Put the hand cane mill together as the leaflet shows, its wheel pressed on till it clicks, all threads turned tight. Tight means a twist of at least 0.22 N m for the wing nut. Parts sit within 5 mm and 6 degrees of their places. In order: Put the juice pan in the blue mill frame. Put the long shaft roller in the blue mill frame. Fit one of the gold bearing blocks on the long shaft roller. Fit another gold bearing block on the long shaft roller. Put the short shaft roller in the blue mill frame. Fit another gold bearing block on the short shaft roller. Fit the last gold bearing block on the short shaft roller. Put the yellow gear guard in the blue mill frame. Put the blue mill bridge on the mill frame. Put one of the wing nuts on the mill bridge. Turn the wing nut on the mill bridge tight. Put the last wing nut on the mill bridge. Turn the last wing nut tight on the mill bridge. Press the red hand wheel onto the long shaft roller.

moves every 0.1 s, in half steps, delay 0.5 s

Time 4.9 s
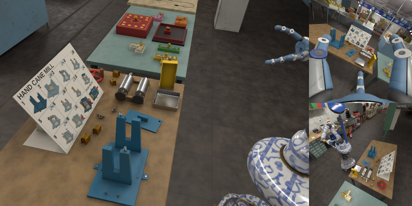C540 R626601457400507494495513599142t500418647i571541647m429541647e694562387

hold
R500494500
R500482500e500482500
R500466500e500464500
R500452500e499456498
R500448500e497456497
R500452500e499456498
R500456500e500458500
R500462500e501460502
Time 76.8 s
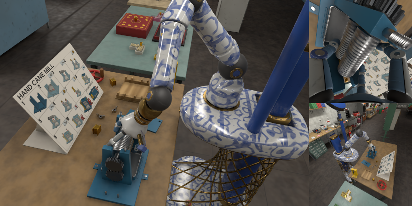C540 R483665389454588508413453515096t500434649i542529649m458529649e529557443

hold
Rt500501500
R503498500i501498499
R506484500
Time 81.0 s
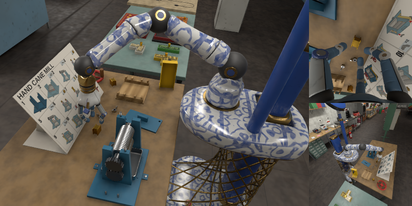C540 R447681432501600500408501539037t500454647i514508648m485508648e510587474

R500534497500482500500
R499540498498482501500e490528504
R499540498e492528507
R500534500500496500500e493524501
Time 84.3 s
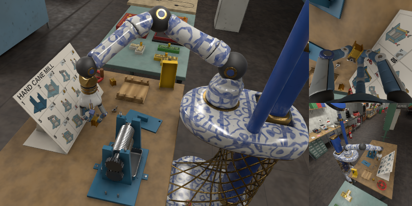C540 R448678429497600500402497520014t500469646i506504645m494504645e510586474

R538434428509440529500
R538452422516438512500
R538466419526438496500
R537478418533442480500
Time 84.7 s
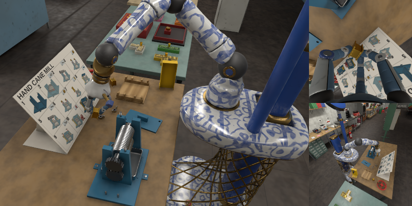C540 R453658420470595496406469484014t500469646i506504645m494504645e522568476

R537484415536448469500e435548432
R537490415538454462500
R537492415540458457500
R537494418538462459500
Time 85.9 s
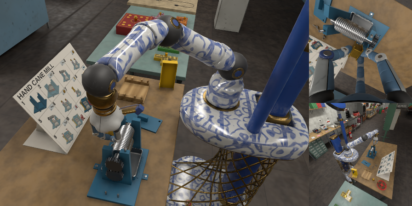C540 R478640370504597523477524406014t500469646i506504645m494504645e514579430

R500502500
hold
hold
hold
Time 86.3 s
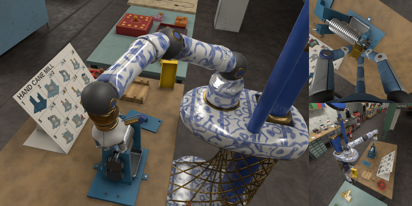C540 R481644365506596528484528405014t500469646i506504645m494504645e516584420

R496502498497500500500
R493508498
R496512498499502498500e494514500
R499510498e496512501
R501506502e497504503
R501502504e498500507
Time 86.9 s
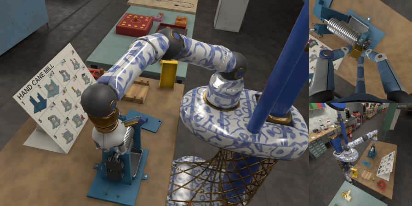C540 R481645365506596528484528405014t500469646i506504645m494504645e515585420

R501498504
R500498506498500501500
R501498507487500503500
R501498510477500504500
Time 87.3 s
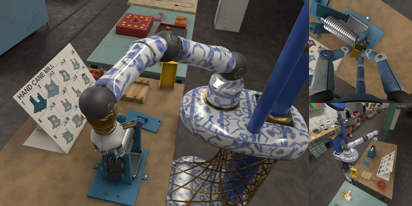C540 R480647364507596526484527405014t500469646i506504645m494504645e514587420

R501498513471500504500
R501500510470500505500
R501500507476500505500t500504501i497497498m503497498
R501498504483500502500t500507501i495496497m505496497
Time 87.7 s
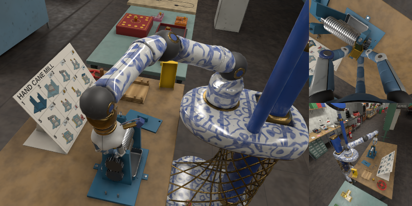C540 R480648365507596526483526405014t500469646i506504645m494504645e514586421

R501498502490500501500t500510500i493495495m507494495
Rt500514498i494495496m506496497
Rt500517495i496497498m504497498
Rt500519492
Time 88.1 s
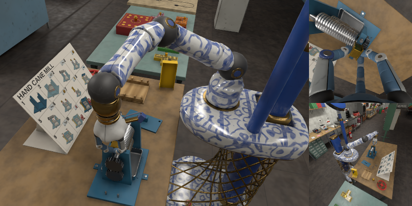C540 R480648367503600507483507402014t500469646i506504645m494504645e512581437

R500500500t500519489i494494496m506494496
R500508497t500517489i492490493m508490493
R500518497t500516489i490486490m510486490
R500524500t500516490i490483489m511482488
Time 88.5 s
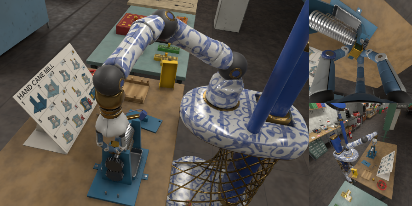C540 R481648367502600499483499401015t500468649i506504645m494504646e512579443

R500524500t500517492i489481487m513481486
R500518500
R500512500e493514501
Re496510501
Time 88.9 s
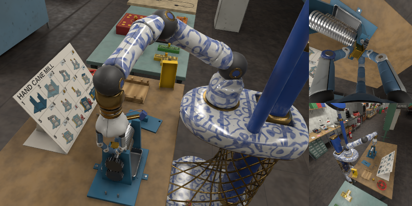C540 R481649367502600499483499401015t500472646i506507646m494507647e511579443

hold
R500498503
hold
R500500503t500516494i498501500m501501500
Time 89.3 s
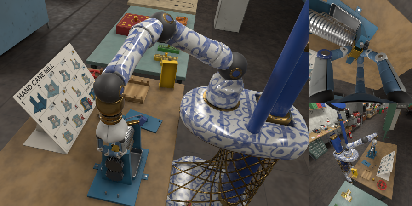C540 R481654367502600498483499401014t500468645i506502644m494502644e511581443

Rt500505498i499500500m500501500
R498498501t500499500i501499500m499499500
R500496500t500497501i502498499m499498499
R500492500t500497501i502498499m498498499
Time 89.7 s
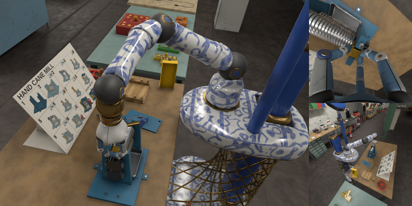C540 R481655367502600498483499401014t500467645i506501644m494502644e510582443

R501478502t500498500i502500499m498500499
R501462502t500494500i506503500m493503500
R500444500500508500500t500488500i517511501m483511501
R501432504500516500500t500486501i524515502m476515502
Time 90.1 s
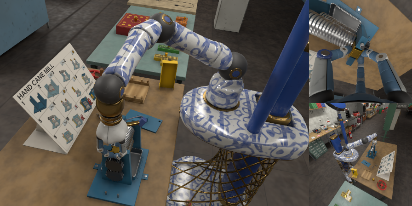C540 R480655367502600498483499401017t500467645i507505645m493505645e510582443

R503442531498530504500t500491501i520513502m480513502
R505464564494544508500t500497501m487508501e526450573
R506482593488556513500t500501500e542440606
R508492610484562519500t500503500e565430618
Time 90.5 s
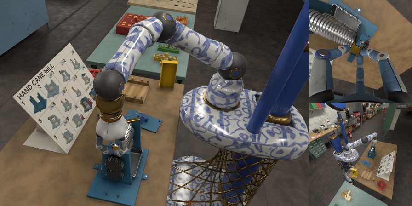C540 R480651367502600498483499401023t500463645i510504644m491504644e511580443

R512496617483566520500t500504500i501501500
R512498614479568521500t500505500i501501500
R512500611477570520500t500505500
R511500610478570517500t500505500e619440542
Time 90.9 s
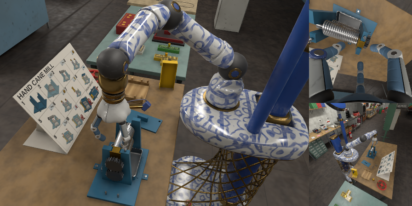C540 R481639374498600496462496408066t500450647i532518647m468518646e516571450

R509500608476572513500t500504500e612450522
R508500607478572508500e606456503
R508500607478572506500e593466491
R507500605479574503500e579476487
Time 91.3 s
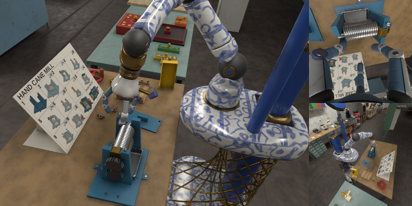C540 R482639398479597488426476438067t500454647i534520647m466519646e535555473

R507500603480574499500e562482486
R506502601479574497500
R503504595479572497500
R499508591480572496500
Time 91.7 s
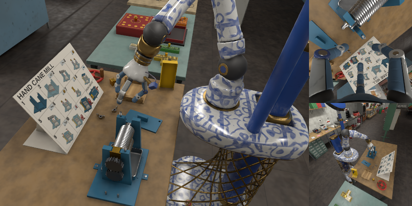C540 R484639421462592487409461489064t500459647i534520647m466519646e560543478

R494516587479572494500
R488522590479572494500e479500494
R482532595481572493500e462510517
R476542598479574491500e448520535
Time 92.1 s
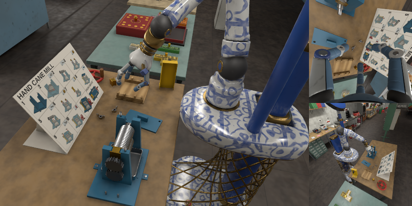C540 R485639443457590495418464545064t500460647i534520647m466519646e574539476

R469550596481574490500e438530548
R467554593482572489500e431540555
R464556590481572484500e429550559
R464556590481570482500e426560561
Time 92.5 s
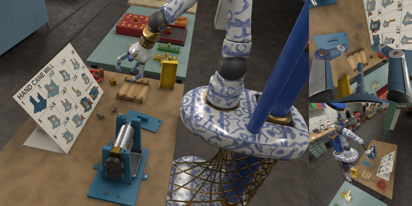C540 R484642463460592503454477586063t500460647i534520647m466519646e574538474

R462560591482570479500
R461560592482568476500
R461560589486562478500
R464556584490556482500
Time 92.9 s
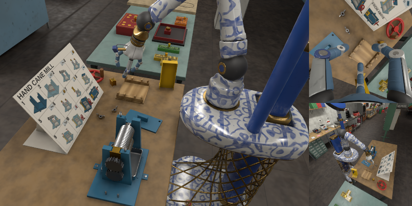C540 R478652484470595508505494600063t500460647i534520647m466519646e562544484

R471550576494548487500
R474544565498538491500e461570526
R479540550500526497500e473556521
R486536536500516500500
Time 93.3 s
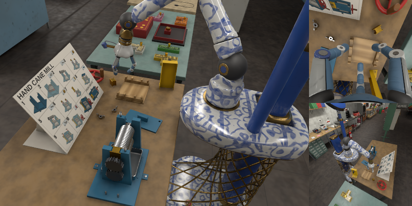C540 R470664503489599504555503583063t500460647i534520647m466519646e546559498

R492528518500508500500
R495522504
hold
hold
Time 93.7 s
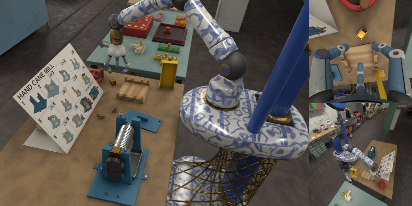C540 R463675520500600499581500558063t500460647i534520647m466519646e534576505

hold
Rt500495500i487492501m512493502
R500500500i490494503m510495503
Ri490494502m510494502
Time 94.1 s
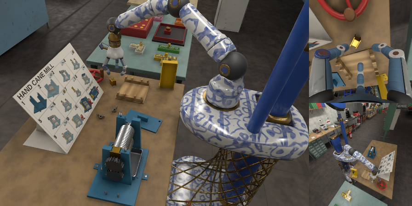C540 R461681524501600499586500551063t500460647i534520647m466519646e531583506

Ri487493500m513493500
Ri485491498m515492498
Rm513493498
Ri493496498
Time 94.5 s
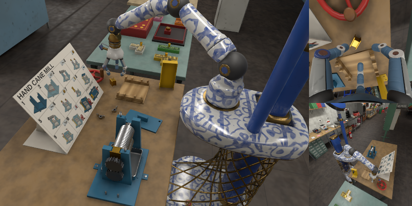C540 R461682524501600499586500551061t500459647i533519647m467519647e531583506

Rm503498499
hold
hold
R500512500
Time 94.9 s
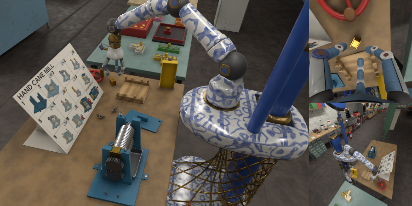C540 R461682524500600499586500551041t500455647i517510649m482510649e531583506

R502526499
R502538499500498500500
R502542499
R499538498
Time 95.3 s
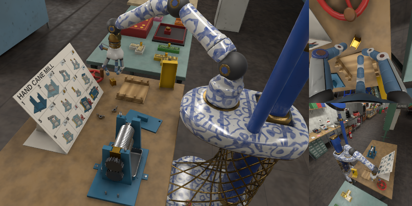C540 R461682524500600499586500551030t500455647i511506647m490506647e531583506

R499530498
R500522500
R500516500
R500508500
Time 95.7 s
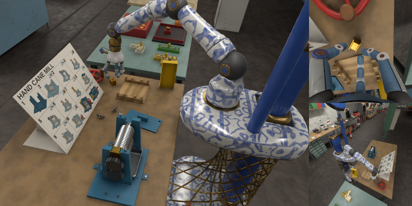C540 R461688524501600499585500552030t500455647i510506647m490506647e530585507

hold
hold
Rt500511500i493496497m506496497
Rt500517500
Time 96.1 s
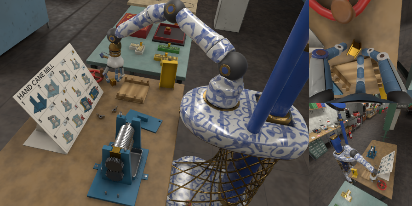C540 R461694524501600499585500552030t500455647i510506647m490506647e528589507

hold
Rt500513499
Rt500515498
Rt500518496i496497498m505496498
Rt500519494i494494496m508493496
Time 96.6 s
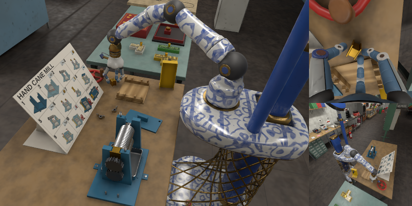C540 R461695524501600499585500552027t500457647i509505646m491505646e528590507

Rt500519492i492489494m511489493
Rt500518491i490485491m513485490
Rt500517490i488482489m514482488
Rt500517489i486480487m514480486
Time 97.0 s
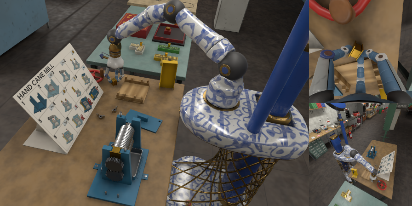C540 R461695524500600499585500552016t500469648i506505646m493505646e528590507

hold
R500496500
R500482500
R502464499
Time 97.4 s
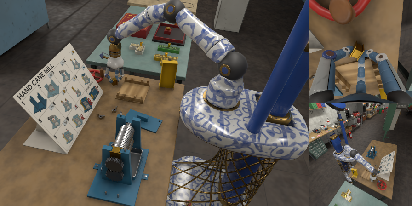C540 R461695524500600499585500552015t500471648i507506646m494506646e528590507

R505448488501498502500e519464497
R509438474500496503500
R524440445502492509500
R537448418506486519500
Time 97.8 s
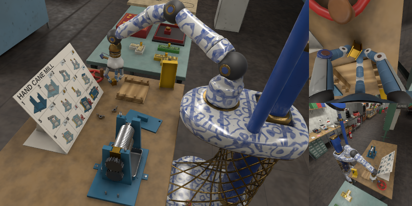C540 R461695524501600499585500552014t500466646i506500645m494501645e528590507

R545452400512482529500
R548452397516478537500
R550452393516476537500
R553452388515474532500e547408374
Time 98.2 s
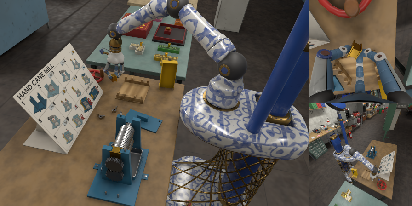C540 R462685521499600499585501553015t500466646i506500645m494501645e531582506

R552450386510474518500e548428384
R548448384505472503500e560450419
R546448388499470490500e562468462
R548448387496470480500e559476483
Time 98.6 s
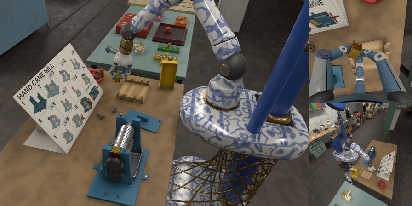C540 R471674502478597507576512564015t500466646i506500645m494500645e544558494

R546446386489468472500e546484489
R544448385482466470500
R533448389476464473500
R525452391471462475500
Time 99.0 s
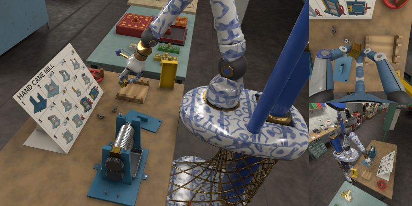C540 R481663478462592509559517579015t500466646i506500645m494500645e555542470

R505456387471470482500
R484460384478478490500e461514526
R472466392483482493500e444522527
R465476408488486495500
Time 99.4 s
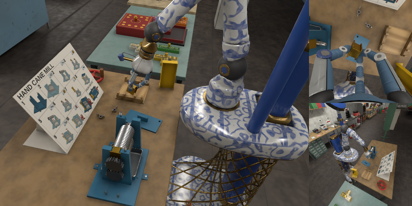C540 R492653454477597497542512590015t500466646i506500645m494500645e566538465

R469492431490490498500
R479506452493494498500
R489514475
R496516493498498501500
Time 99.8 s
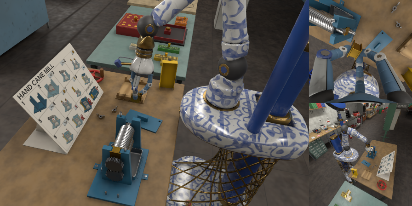C540 R495644430492597479524522594015t500466646i506500645m494500645e564539467

R500510500
hold
hold
hold
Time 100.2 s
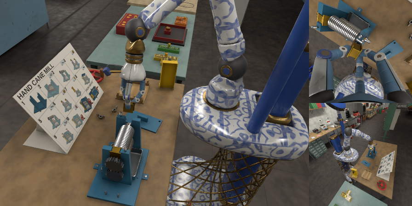C540 R489642414497596473517527595015t500466646i506500645m494500645e552543469

hold
R504510505501504502500
R506520510505508503500
R505520506
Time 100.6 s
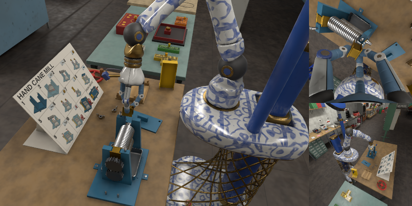C540 R488645413496596472516528595015t500466646i506500645m494500645e550544469

R501512502
R500506500
R500502497
hold
R499498496501500502500
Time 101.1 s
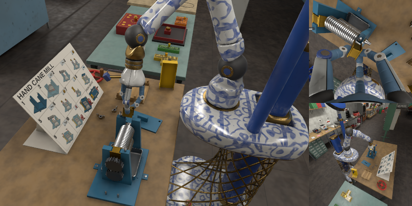C540 R489647414495596474519527595015t500466646i506500645m494500645e550544468

R499500493511500498500
R499500490523500496500
R499500490529500494500
R498500491530500495500
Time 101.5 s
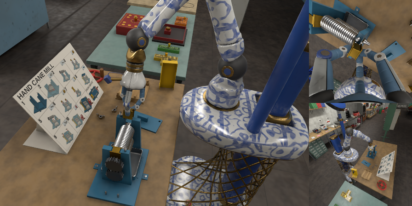C540 R489649414494597475519526595015t500466646i506500645m494500645e550544468

R498500494524500497500i496503499m503503499
R499500496517500498500i494505498m505505498
Rt500521492i492505496m506504497
Rt500513496i490498493m509497494
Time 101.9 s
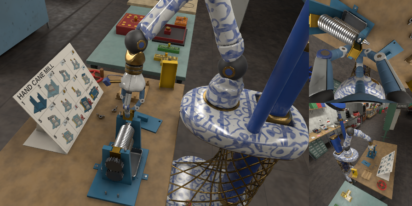C540 R489649413496598483519518596014t500466646i506500645m494501645e548544464

Rt500509498i491491492m510490492
R500500506502500499500i496492496m505491496
Rt500509498i497493498m503493497
R501500504t500509499i498494499m503493498
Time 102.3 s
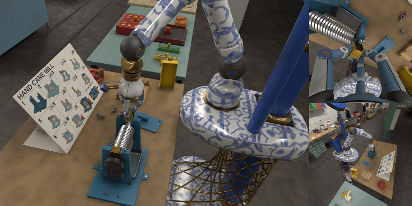C540 R489650412498600500519500598016t500471644i506507646m494507646e544546457

R501502504t500508499i495490497m506489496e498502507
R501512504i493486495m508484494e492506507
R501520504t500509498i490483492m511482491e489506502
R500524503t500509499i489484490m513483489e487506501
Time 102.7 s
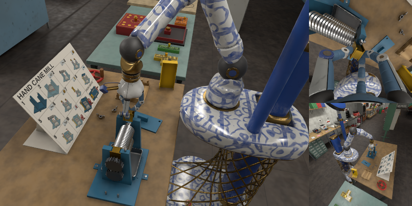C540 R489650412498600501519499598016t500472645i506508645m494508646e543546456

R498522501t500510499i487486488m515485487e487508501
R500518500t500511498i488491489m515490487
R499514498
Rt500511498i498504499m502504499
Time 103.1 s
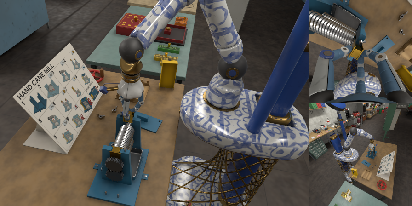C540 R489651412499600502519499598015t500468647i506504646m494504646e542547457

Rt500510499i498504500
Rt500508500
hold
Rt500514497i511507501m489506501
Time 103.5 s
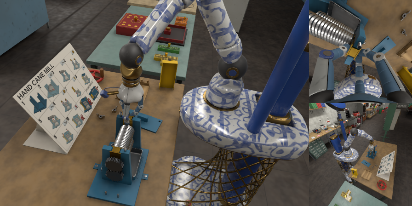C540 R489655413499600502519498598017t500463649i506498645m494498645e540548457

Rt500510496i517510501m484509501
R500502503t500504496i521512501m479512501
Rt500497496i520511501m480511501
R500496506t500494496m486508500
